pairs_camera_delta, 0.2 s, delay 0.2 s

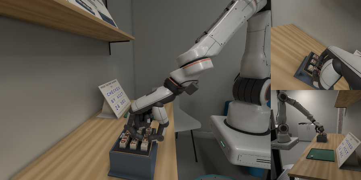R 33 172 451, -1 98 19, -97 -6 26, 4, tips 24 48 155, 25 83 157, 9 64 89, -15 61 80, -31 59 73. Base. Camera 379, -3 -97 -24

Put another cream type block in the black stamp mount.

position x=+0 y=+5 z=+0 rotation rx=+0.0 ry=-0.1 rz=+0.0 grip=-4 thumb thumb_x=+1 thumb_y=+8 thumb_z=-4 index index_x=+1 index_y=-8 index_z=-4 middle middle_x=+0 middle_y=+0 middle_z=+0 ring ring_x=+1 ring_y=+0 ring_z=+0 little little_x=+1 little_y=+0 little_z=+1 | base forward=+0 left=+0 turn_left=+0.0
